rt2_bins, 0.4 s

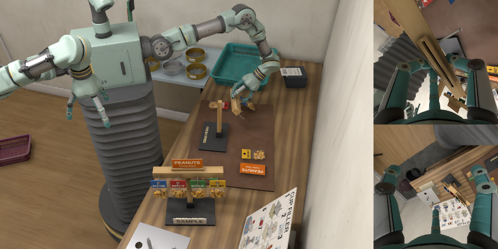R 379 -56 1243, 0 0 -100, 0 100 0, 142, tips 0 -82 147, 71 41 147, -71 41 147. L 34 557 918, -2 -70 -72, 34 67 -66, 24, tips 0 31 147, 9 -11 142, -9 -12 142. Base. Camera 1283 119 1950, -73 11 -68, 20 98 -5

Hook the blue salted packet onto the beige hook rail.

0 128 128 128 128 128 128 0 128 128 128 128 128 128 128 128 128 126 126 105 94 136 119 238 128 128 128 128 128 128 128 128 128 128 128 128
